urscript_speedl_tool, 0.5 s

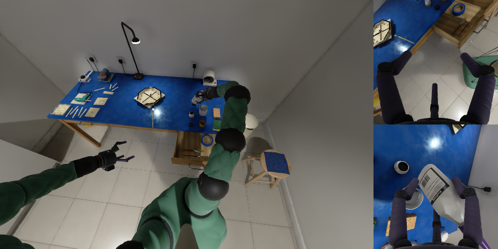R 102 765 785, -50 73 47, -57 -68 45, 75. L -350 717 291, 51 63 58, 81 -12 -58, 102. Camera 1721, 0 83 56, 100 0 0

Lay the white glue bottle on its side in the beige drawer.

speedl(in_tool([0.126, -0.047, -0.023, -0.04, 0.07, 0.93]), a=5) # right
rq_move(91) # right
speedl(in_tool([0.000, 0.000, 0.000, 0.00, 0.00, 0.00]), a=5) # left
rq_move(0) # left
